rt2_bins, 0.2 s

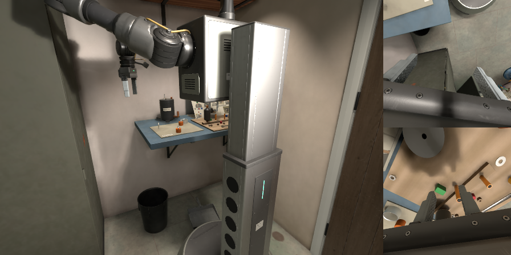R 521 -338 94, -9 9 -99, -70 -71 0, 45. L 400 299 276, 0 0 -100, -83 55 0, 110. Base. Camera -523 544 356, 80 -52 -28, -55 -83 -3

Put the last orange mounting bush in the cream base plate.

0 121 87 127 132 133 107 152 128 128 128 128 128 128 0 128 128 128
